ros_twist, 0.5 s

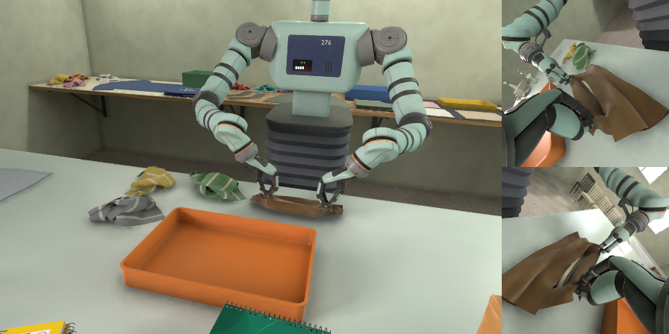R 474 -73 67, 1 1 -100, 0 100 1, 0, tips 14 39 102, 19 47 106, 4 44 104. L 473 104 65, 0 1 -100, 0 100 1, 0, tips 12 -38 102, 17 -47 105, 2 -45 104. Base. Camera 1283 77 470, -90 -22 -37, -25 97 3

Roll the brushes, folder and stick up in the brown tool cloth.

right_twist: {linear: {x: -0.046, y: 0.000, z: 0.020}, angular: {x: 0.00, y: 0.00, z: 0.00}}
right_gripper: {position: 0.000}
right_thumb: {thumb_x: 0.000, thumb_y: 0.000, thumb_z: 0.000}
right_index: {index_x: 0.000, index_y: 0.000, index_z: 0.000}
right_middle: {middle_x: 0.000, middle_y: 0.000, middle_z: 0.000}
left_twist: {linear: {x: -0.048, y: 0.001, z: 0.021}, angular: {x: -0.01, y: 0.00, z: 0.00}}
left_gripper: {position: 0.000}
left_thumb: {thumb_x: 0.000, thumb_y: 0.000, thumb_z: 0.000}
left_index: {index_x: 0.000, index_y: 0.000, index_z: 0.000}
left_middle: {middle_x: 0.000, middle_y: 0.000, middle_z: 0.000}
cmd_vel: {linear: {x: 0.000, y: 0.000}, angular: {z: 0.000}}
